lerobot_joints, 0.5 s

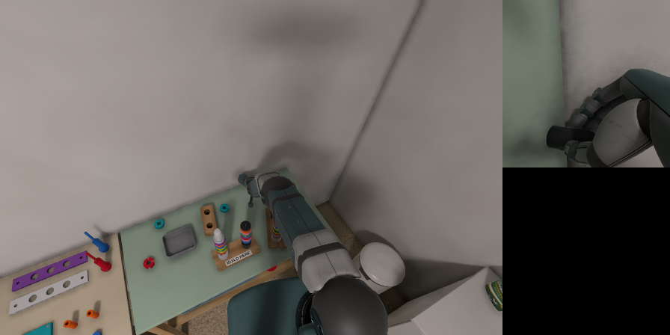R joints -8 104 45 -20 -51, 747 78 42, 43 -41 -80, 69 72 0, 17, tips 16 29 124, 23 60 124, 7 62 125. Torso joints 877. Base. Camera 13 164 1083, 62 -8 -78, -12 -99 0
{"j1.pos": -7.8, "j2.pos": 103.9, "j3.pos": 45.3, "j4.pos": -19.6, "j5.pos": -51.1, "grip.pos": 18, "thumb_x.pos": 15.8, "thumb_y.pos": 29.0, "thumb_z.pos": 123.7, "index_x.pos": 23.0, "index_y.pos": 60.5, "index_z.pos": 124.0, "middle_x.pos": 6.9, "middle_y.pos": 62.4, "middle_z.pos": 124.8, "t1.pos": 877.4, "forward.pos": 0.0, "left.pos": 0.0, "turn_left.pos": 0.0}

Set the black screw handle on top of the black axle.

{"j1.pos": -7.2, "j2.pos": 104.0, "j3.pos": 43.8, "j4.pos": -17.5, "j5.pos": -50.7, "grip.pos": 2, "thumb_x.pos": 15.0, "thumb_y.pos": 33.7, "thumb_z.pos": 122.8, "index_x.pos": 23.1, "index_y.pos": 59.1, "index_z.pos": 124.3, "middle_x.pos": 6.0, "middle_y.pos": 58.7, "middle_z.pos": 123.5, "t1.pos": 877.4, "forward.pos": -0.2, "left.pos": 0.0, "turn_left.pos": 0.0}
